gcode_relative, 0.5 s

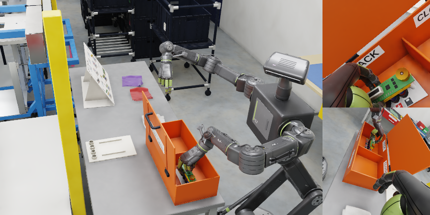R 453 -427 250, 0 -1 -100, 24 97 -1, 62, tips 15 9 125, 24 85 125, 6 85 125, -10 40 66, -21 39 60. L 475 56 87, -1 -1 -100, -100 -9 1, 26, tips 15 -29 124, 23 -70 126, 5 -70 125, -10 -43 56, -22 -42 51. Base. Camera 922 1227 1257, -21 -81 -55, -97 23 3

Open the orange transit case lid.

T1 G91 G1 X0.0 Y0.0 Z0.0 A0.0 B0.0 C0.0 S61.8
T2 G91 G1 X-0.5 Y-0.4 Z-6.6 A0.0 B0.0 C0.0 S11.0
